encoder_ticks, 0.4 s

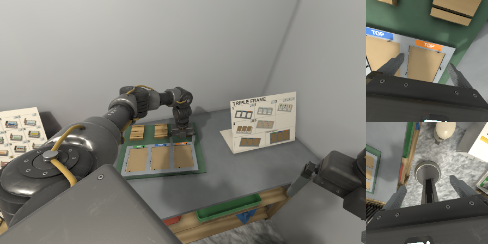R joints 148 5 -126 125 -35 33 -152, 379 -73 409, 0 0 -100, 0 -100 0, 110. L joints 70 44 -87 59 -76 -2 -29, 548 451 61, -6 -7 -100, 74 -68 0, 110. Torso joints 879. Head 42 41. Camera 113 56 733, 56 50 -66, 67 -74 0
3730,2107,613,3471,1655,2425,313,110,2843,2551,1061,2715,1184,2030,1713,110,879,2525,2517

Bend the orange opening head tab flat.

3730,2108,612,3472,1656,2424,313,110,2845,2551,1062,2718,1185,2025,1716,70,879,2525,2517
